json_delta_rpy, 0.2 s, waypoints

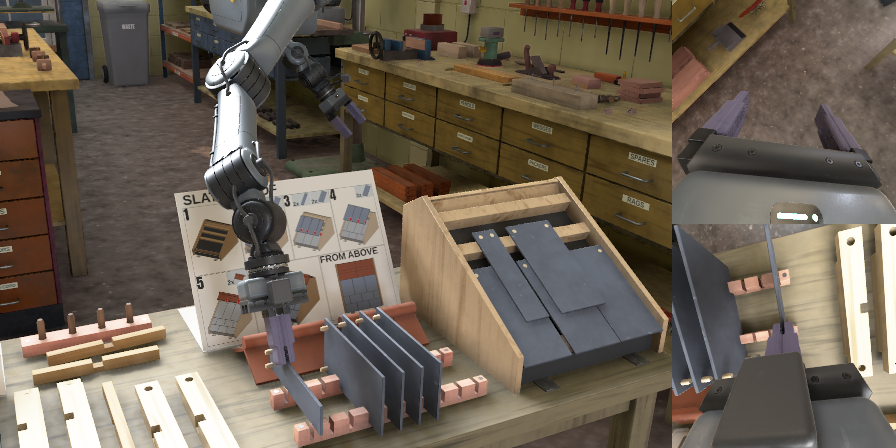R -252 -791 89, 0 -47 -88, -100 -1 0, 4. L 428 383 140, 55 -38 -74, -75 -61 -25, 94. Base. Camera -597 -1732 671, 39 85 -35, 91 -41 1

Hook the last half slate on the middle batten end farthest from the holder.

{"right": {"position": {"x": -0.2, "y": -0.6, "z": 50.5}, "rotation": {"roll": -0.8, "pitch": -0.1, "yaw": 0.3}, "grip": 0.00}, "left": {"position": {"x": -0.2, "y": -0.4, "z": -0.2}}, "base": {"forward": -0.1, "left": 0.0, "turn_left": 0.0}}
